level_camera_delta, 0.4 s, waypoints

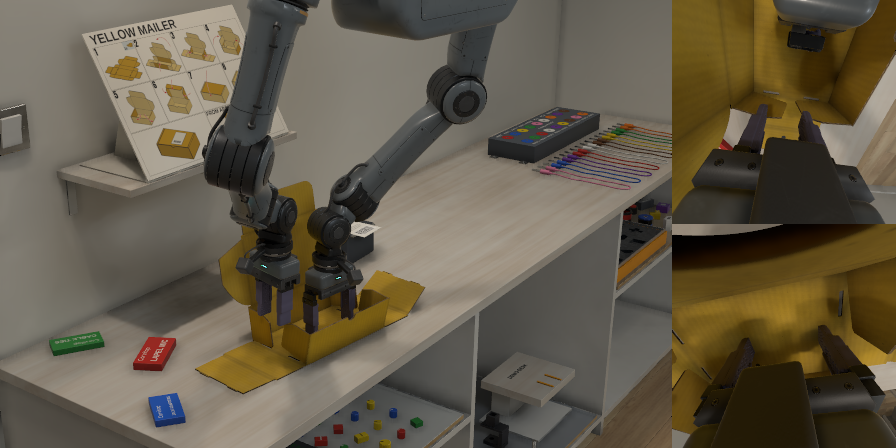R -18 954 1964, 0 100 0, 69 0 72, 93. L -125 884 1863, -3 100 3, 69 4 -72, 47. Base. Camera 969, 0 35 94, 100 1 0

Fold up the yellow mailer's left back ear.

R503508500500501500501 L498509500502496501481 B500500500
